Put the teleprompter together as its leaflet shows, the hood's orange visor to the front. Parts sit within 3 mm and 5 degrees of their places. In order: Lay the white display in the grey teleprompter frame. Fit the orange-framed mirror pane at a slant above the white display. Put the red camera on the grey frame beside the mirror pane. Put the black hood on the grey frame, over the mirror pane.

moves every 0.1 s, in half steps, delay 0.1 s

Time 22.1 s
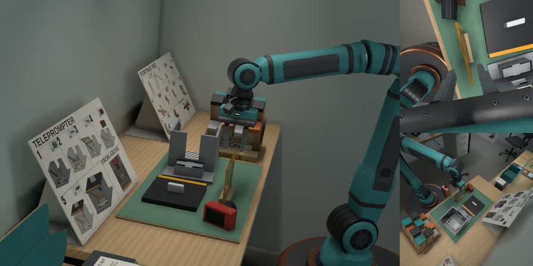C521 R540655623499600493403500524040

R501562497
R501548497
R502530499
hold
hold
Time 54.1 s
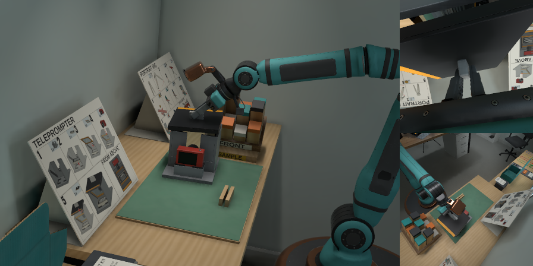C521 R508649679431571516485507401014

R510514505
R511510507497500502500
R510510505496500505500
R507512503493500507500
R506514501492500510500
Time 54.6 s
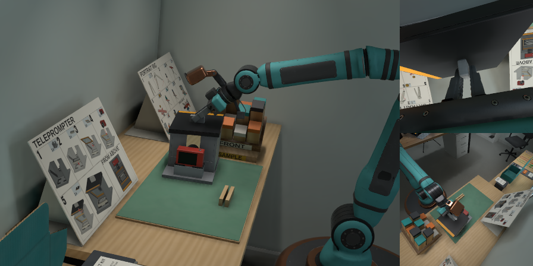C521 R509652680431570514485506401014

R503514501492500510500
R503512501494500509500
hold
R503502501498500504500
hold
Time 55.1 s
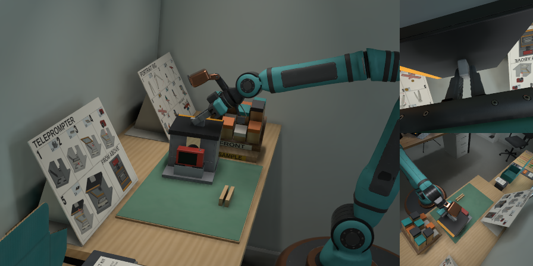C521 R509655680427567511485500401014

hold
hold
hold
R502498499500500500524
hold
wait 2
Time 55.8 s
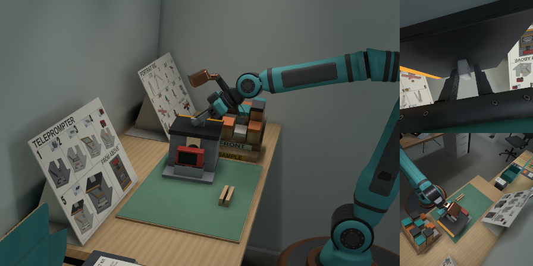C521 R509655680426567511485500401038

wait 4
R502498499
hold
hold
R502472499
R506444498500500500516
R518410495
R533392493500500500540
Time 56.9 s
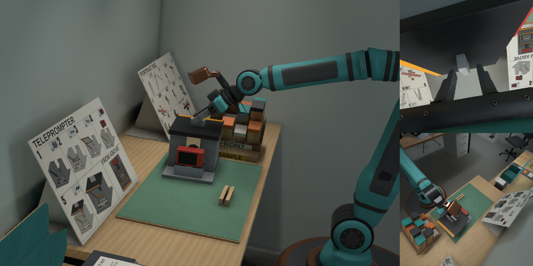C521 R509651680427567511485500401049

R550384490
R562390487500500500516
R560408486
R552430489
R532456491
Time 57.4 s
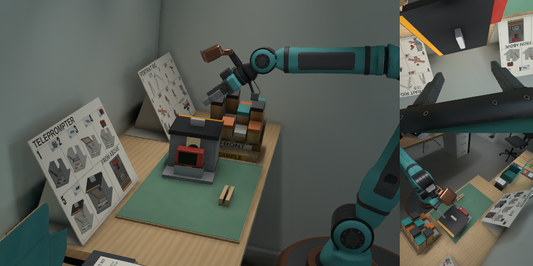C521 R518631678427567511485500401090

hold
hold
hold
R503498501
hold
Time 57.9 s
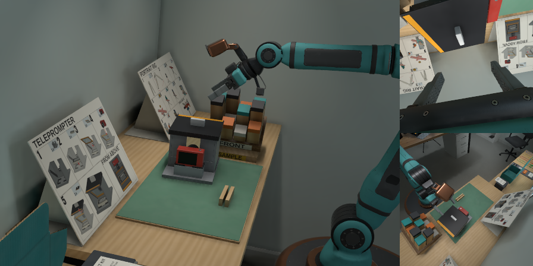C521 R521627677427567511485500401090

hold
hold
hold
hold
hold
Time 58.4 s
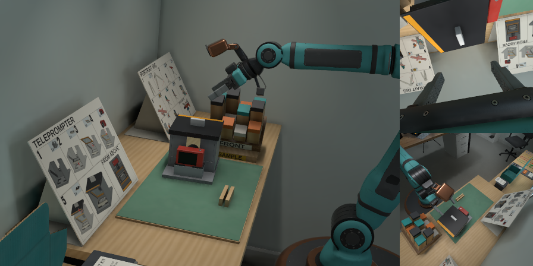C521 R521627677427567511485500401090

done
